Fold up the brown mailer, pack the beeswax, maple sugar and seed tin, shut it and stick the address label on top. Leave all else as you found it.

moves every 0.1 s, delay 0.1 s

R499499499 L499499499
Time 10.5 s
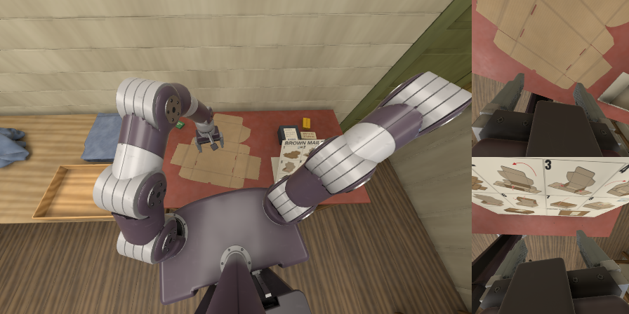C563 R613666323500600500597500524094e579550302 L469665350500600501597500524094e458554307

B498503497
B494511489
B489523479
B484534468
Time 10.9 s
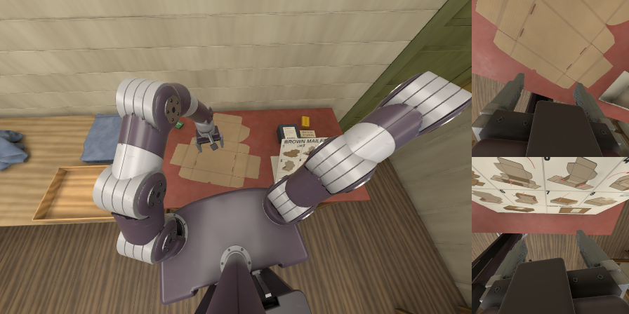C563 R612666323500600499597500524094e578550302 L468665350500600500597500524094e457554306

B480543459
B477550452
B475556447
B473559444
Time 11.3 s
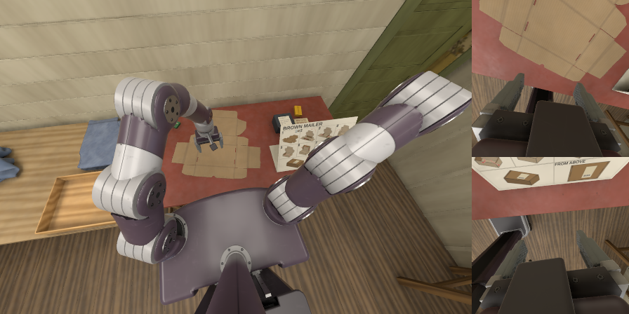C562 R612665323500600500597500524094e580550306 L469665350500600501597500524094e459554309

B473560444
B474558445
B476554450
B479547456
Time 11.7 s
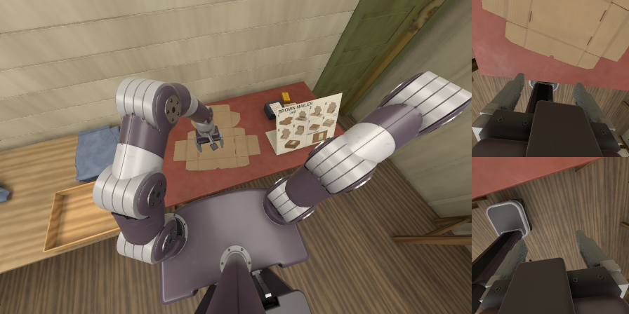C562 R613665324500600500597500524094e579551303 L469665351500600501597500524094e459554308

B483537464
B487527473
B492516485
hold
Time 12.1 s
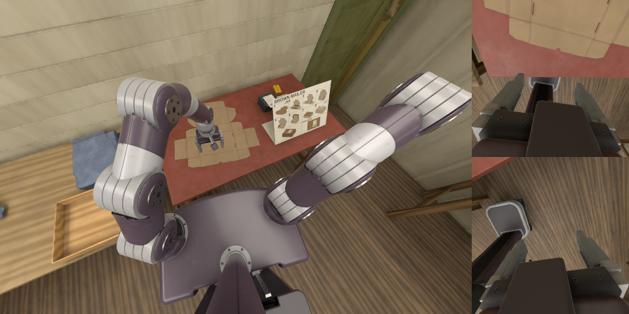C562 R613665324501600500597499524094e580551304 L470665351500600501597500524094e460554308

hold
hold
hold
hold
